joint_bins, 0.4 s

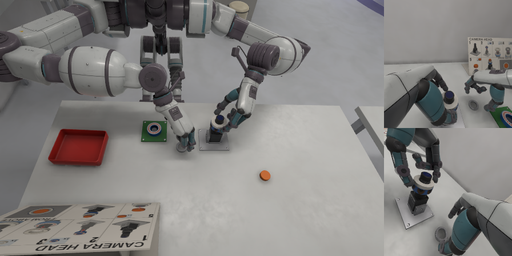R joints 135 31 -93 118 -118 65 -114, 678 104 63, 2 7 -100, 86 51 6, 46, tips 21 13 153, 21 103 155, 9 54 93. L joints 77 72 -23 132 74 -67 69, 645 239 138, 8 -55 -83, -99 -10 -3, 38, tips 21 -18 153, 22 -99 155, 8 -54 93. Torso joints 274. Camera 1071 64 720, -56 10 -83, 6 100 8

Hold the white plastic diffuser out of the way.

127 139 141 137 122 131 180 98 128 128 128 128 128 128 128 128 128 128 128 128 128 128 128 128 62 128 126 128 128 133 128 128 128 128 128
